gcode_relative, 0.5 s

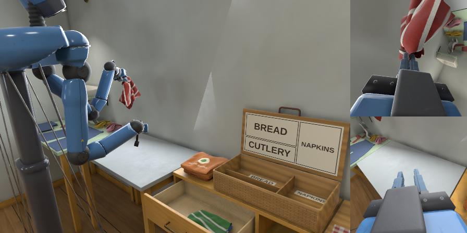R 480 -61 1072, 63 68 -38, 73 -68 0, 29. L 638 308 1344, 74 47 -48, -62 75 -23, 7. Base. Camera -356 -1269 1547, 66 71 -27, 72 -69 -7

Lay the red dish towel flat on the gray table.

T1 G91 G1 X-0.1 Y19.2 Z-10.2 A1.9 B-2.0 C3.3 S29.5
T2 G91 G1 X-24.4 Y-70.1 Z21.6 A-1.2 B-2.6 C-1.0 S6.9
